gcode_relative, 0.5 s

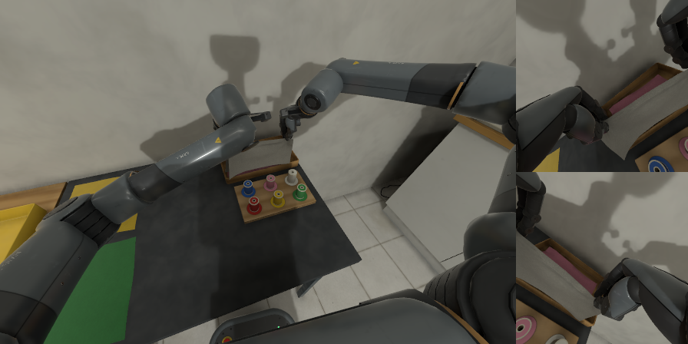R 622 -223 156, -1 0 -100, 99 11 -1, 0, tips 18 38 122, 24 50 123, 6 43 122, -14 43 56. L 601 -33 160, 0 1 -100, -99 -10 0, 0, tips 18 -45 121, 24 -57 125, 6 -53 123, -14 -43 57. Base. Head -12 48. Camera 127 -17 554, 65 -14 -74, -21 -98 0

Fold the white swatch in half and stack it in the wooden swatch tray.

T1 G91 G1 X0.4 Y-7.3 Z-0.3
T2 G91 G1 X0.4 Y-7.3 Z0.2
